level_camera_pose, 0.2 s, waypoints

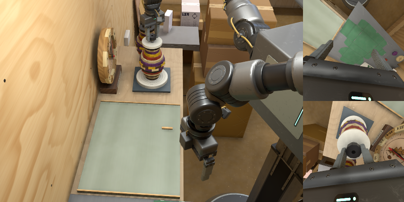R 4 810 1261, 0 100 0, -83 0 -55, 40. L 118 696 480, 0 100 0, 37 0 -93, 110. Base. Camera 1091, 0 70 71, 100 0 0
R501702565500600500417500445040 L529674370500600500537500407110 B500500500

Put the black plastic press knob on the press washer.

R501703565500600500417500445050
